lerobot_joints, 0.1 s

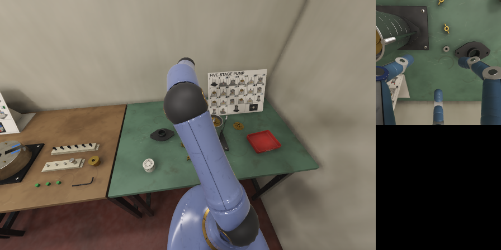R joints -36 36 -44 83 26 70 -71, 571 65 1085, 1 0 -100, 50 86 1, 84, tips 0 -56 147, 41 23 147, -41 24 147. Torso joints 595. Base. Head -9 49. Camera 17 140 1616, 65 -10 -75, -15 -99 0
{"j1.pos": -35.7, "j2.pos": 36.4, "j3.pos": -43.8, "j4.pos": 82.9, "j5.pos": 26.0, "j6.pos": 70.3, "j7.pos": -70.8, "grip.pos": 59, "thumb_x.pos": 0.0, "thumb_y.pos": -55.8, "thumb_z.pos": 146.9, "index_x.pos": 40.6, "index_y.pos": 23.3, "index_z.pos": 146.7, "middle_x.pos": -41.5, "middle_y.pos": 23.8, "middle_z.pos": 146.8, "t1.pos": 594.6, "forward.pos": 0.0, "left.pos": 0.0, "turn_left.pos": 0.0, "pan.pos": -8.5, "tilt.pos": 48.7}

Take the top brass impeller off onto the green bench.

{"j1.pos": -34.2, "j2.pos": 32.8, "j3.pos": -44.9, "j4.pos": 83.3, "j5.pos": 23.6, "j6.pos": 73.2, "j7.pos": -72.6, "grip.pos": 46, "thumb_x.pos": 0.0, "thumb_y.pos": -47.3, "thumb_z.pos": 146.4, "index_x.pos": 30.0, "index_y.pos": 17.2, "index_z.pos": 135.9, "middle_x.pos": -31.4, "middle_y.pos": 17.8, "middle_z.pos": 137.1, "t1.pos": 594.5, "forward.pos": 0.1, "left.pos": -0.1, "turn_left.pos": 0.0, "pan.pos": -8.5, "tilt.pos": 48.8}
